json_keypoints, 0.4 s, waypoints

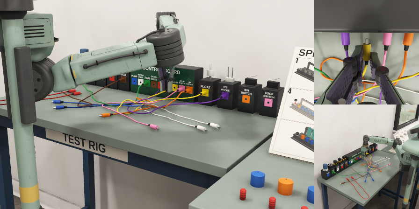R 776 3 62, 7 1 -100, 13 -99 0, 11. Base. Camera -339 -953 394, 72 65 -26, 67 -74 1
{"arm": {"points": [768.4, 1.9, 181.5, 774.3, 18.5, 61.7, 778.5, -12.5, 61.7]}, "base": [0.0, 0.0, 0.000]}

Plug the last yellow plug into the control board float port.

{"arm": {"points": [776.8, 3.5, 181.4, 783.6, 14.6, 61.7, 786.3, -5.2, 61.7]}, "base": [0.2, 0.0, 0.000]}
